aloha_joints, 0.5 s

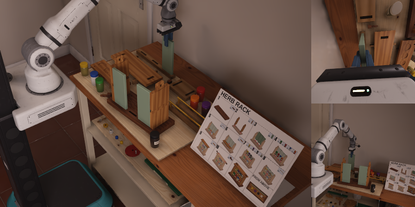R joints 6 48 75 -1 56 85, 710 -66 208, 0 -1 -100, -100 0 0, 14. Torso joints 598. Base. Camera -419 -1443 1310, 46 61 -65, 80 -61 0
[0.098, 0.844, 1.316, -0.010, 0.981, 1.480, 0.13, 0.598, 0.000, 0.000, 0.000]

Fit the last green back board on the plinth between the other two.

[0.099, 0.820, 1.311, -0.010, 1.009, 1.478, 0.00, 0.598, 0.000, 0.000, 0.000]
